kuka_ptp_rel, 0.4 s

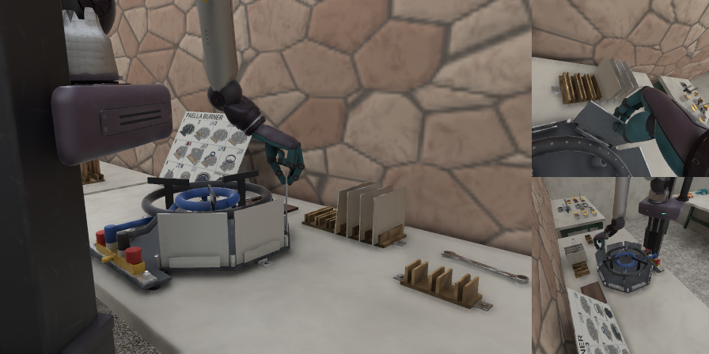R joints 21 55 8 108 83 -44 -28, 480 -220 970, 2 -9 -100, 18 -98 9, 0, tips 15 41 124, 24 54 125, 6 53 125, -10 43 56, -22 42 51. Torso joints 881. Base. Camera -470 -367 1189, 96 20 -22, 20 -98 -2

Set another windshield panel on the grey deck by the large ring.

PTP_REL {A1 -0.34, A2 0.86, A3 -0.03, A4 -0.23, A5 -0.48, A6 -0.21, A7 0.94}
